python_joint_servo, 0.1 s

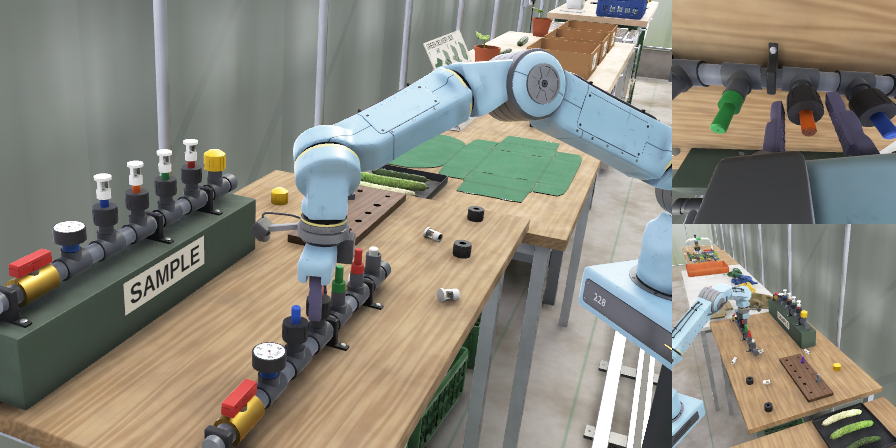R joints 7 59 19 55 -40 81 -166, 739 7 84, 0 0 -100, 47 88 1, 42. Torso joints 512. Base. Camera 1078 882 571, -35 -86 -37, -93 36 5
arm.servo_j([0.123, 1.030, 0.324, 0.956, -0.696, 1.408, -2.890])
arm.gripper.move(0.042)
torso.move(0.512)
base.move(0.000, 0.000, 0.000)

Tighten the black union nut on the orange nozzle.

pass
